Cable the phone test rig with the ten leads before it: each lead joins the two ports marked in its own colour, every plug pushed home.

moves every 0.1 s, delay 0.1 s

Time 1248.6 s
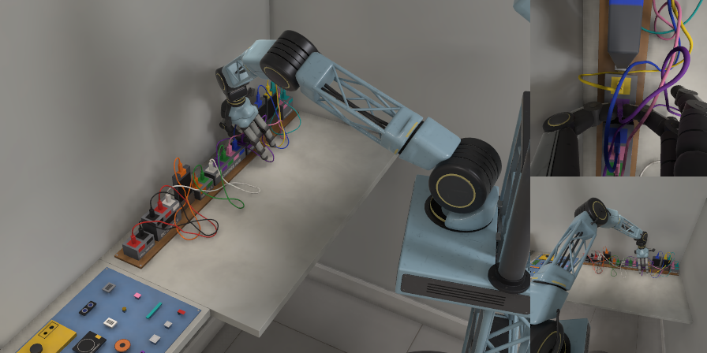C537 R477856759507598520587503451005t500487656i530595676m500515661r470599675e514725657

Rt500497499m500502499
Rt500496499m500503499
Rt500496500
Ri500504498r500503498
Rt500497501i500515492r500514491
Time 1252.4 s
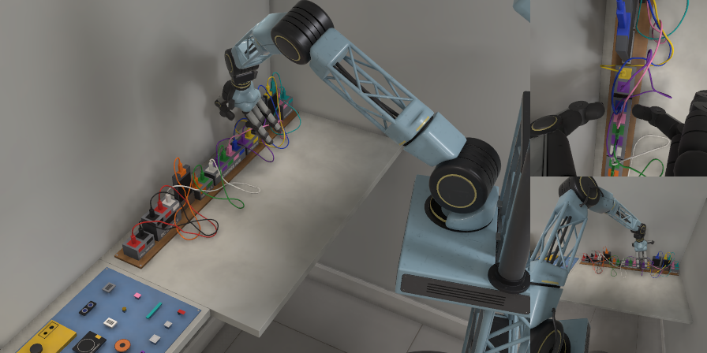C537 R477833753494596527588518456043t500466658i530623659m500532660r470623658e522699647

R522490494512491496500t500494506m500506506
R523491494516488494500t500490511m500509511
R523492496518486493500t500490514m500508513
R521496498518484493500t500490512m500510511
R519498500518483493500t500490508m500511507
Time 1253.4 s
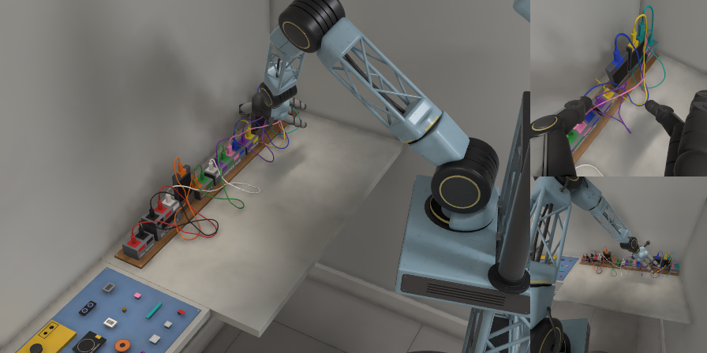C537 R497826753479571568598510519099t500438676i530623659m500560678r470623658e529685638

R514502504513478500500t500495500e518500530
R515502506513478502500
R516502508513477503500
R515503508512477505500
R515503510511477507500
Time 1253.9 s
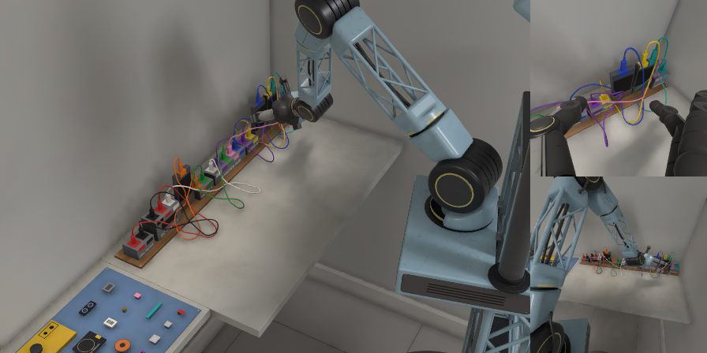C537 R504827755450553569582501558110t500433676i530623659m500565678r470623658e538688656

R515505512510478509500e519528549
R514506513509479510500e517534548
R512508513508482510500
R510508514507486509500
R507508514504491506500
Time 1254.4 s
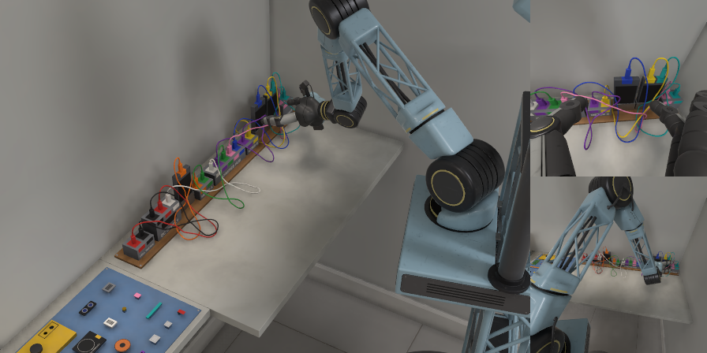C537 R510829761422533553556500583110t500432676i530623659m500565678r470623658e546703678

R504507512502495504500
R501504507
R500502503500499501500
hold
hold
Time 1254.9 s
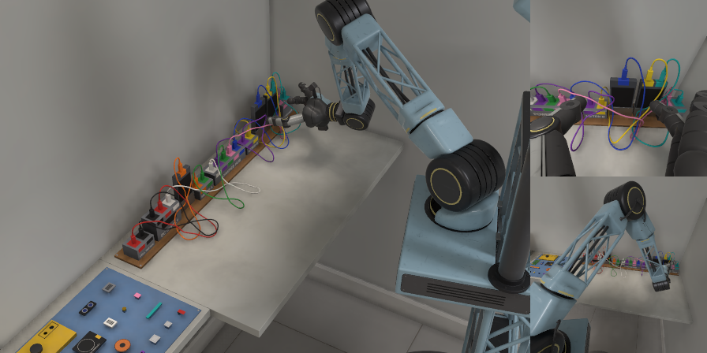C537 R511831764417528548550500587110t500432676i530623659m500565678r470623658e548708683

hold
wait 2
R498498489t500498500m500502500
R495496476t500494500m500506500
R488495459t500491500m500509500e489487483
R481495448501499501500t500489500m500511500e484486478
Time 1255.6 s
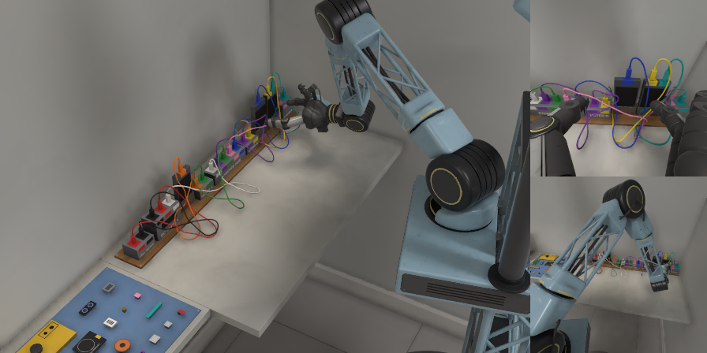C537 R510830758417528548550500586117t500429676i530623659m500569678r470623658e546704679

R477496443t500488500m500511500e483487476
R475496443501498501500t500488500m500511500e483489476
R473497443m500511500e482490475
R471498443500498502500t500493501m500509500e481493475
R470498444500498502500t500494500e481494475
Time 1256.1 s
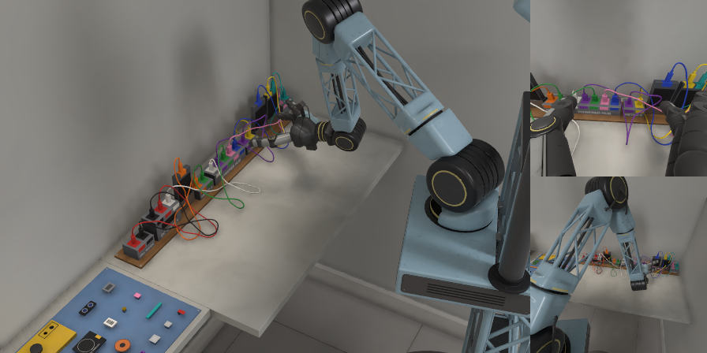C537 R499828731416526547549500587149t500414676i530623659m500586678r470623658e539699669

R470498445t500495500e483495475
R470498446501498501500t500497499e481496474
R470499445e481497472
R469499445500499501500e481498471
R468498446500499502500e482498470
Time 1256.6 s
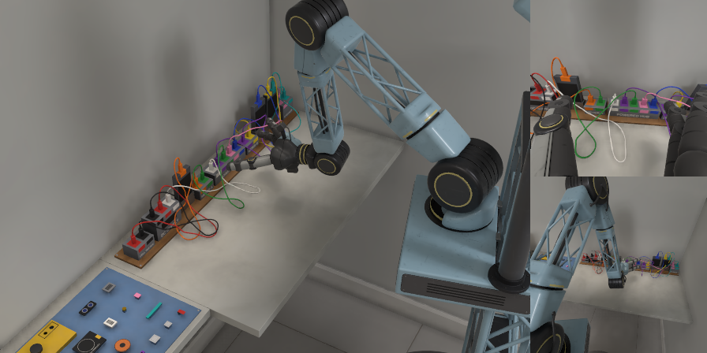C537 R482828699414524545547500588153t500408676i530623658m500591678r470623658e527696651

R468498446e482499469
R468500446e483499468
R468500446500499500500e484499467
R467501447e484500466
R465501448e485500466
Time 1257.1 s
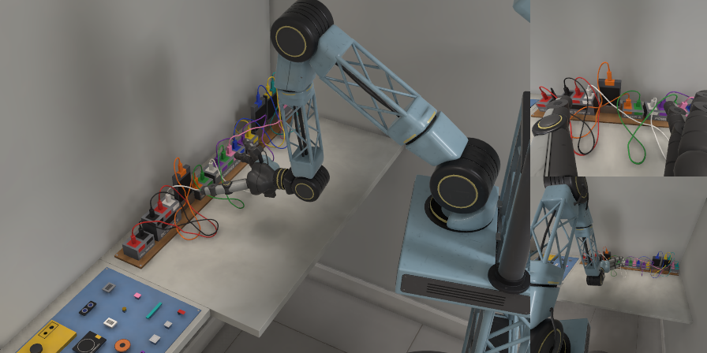C537 R465827671413523545546500589153t500407676i530623658m500591678r470623658e518695634

R465501449e487500466
R466502451
R468503456
R475503468
R484502481
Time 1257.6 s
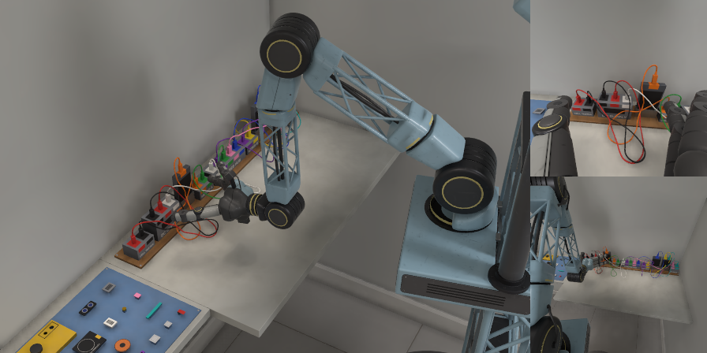C537 R448828646413523545546500589153t500407676i530623658m500591678r470623658e512696619

R493501492
hold
hold
R500499501
hold
